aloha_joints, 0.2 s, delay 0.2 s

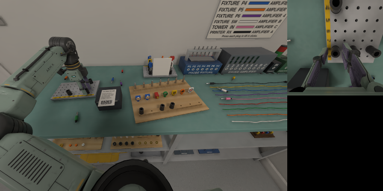R joints -61 101 79 81 -99 -102 76, 766 195 46, 0 0 -100, 99 -13 0, 38. Torso joints 568. Base. Camera 235 -20 451, 69 -18 -70, -25 -97 0
[-1.066, 1.757, 1.381, 1.410, -1.727, -1.784, 1.321, 0.32, 0.568, 0.000, 0.000, 0.000]

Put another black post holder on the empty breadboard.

[-1.078, 1.835, 1.319, 1.466, -1.815, -1.839, 1.235, 0.32, 0.569, 0.000, 0.000, 0.000]
